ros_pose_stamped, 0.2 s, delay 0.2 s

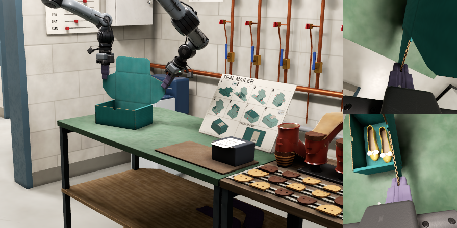R 461 -231 999, 6 56 -83, 99 -15 -3, 2. L 518 125 1010, -3 0 -100, -99 16 3, 2. Base. Camera -1744 -1104 1405, 91 35 -23, 36 -93 1
right_pose: {position: {x: 0.4606, y: -0.2313, z: 0.9986}, orientation: {x: -0.728, y: -0.620, z: -0.212, w: 0.201}}
right_gripper: {position: 0.0022}
left_pose: {position: {x: 0.5181, y: 0.1247, z: 1.0105}, orientation: {x: 0.646, y: -0.763, z: -0.011, w: 0.011}}
left_gripper: {position: 0.0022}
base: {forward: 0.0000, left: 0.0000, turn_left: 0.000}

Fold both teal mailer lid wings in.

right_pose: {position: {x: 0.4486, y: -0.2273, z: 0.9980}, orientation: {x: -0.766, y: -0.573, z: -0.231, w: 0.179}}
right_gripper: {position: 0.0000}
left_pose: {position: {x: 0.5077, y: 0.1246, z: 1.0105}, orientation: {x: 0.695, y: -0.719, z: -0.002, w: 0.002}}
left_gripper: {position: 0.0004}
base: {forward: -0.0001, left: 0.0000, turn_left: 0.000}
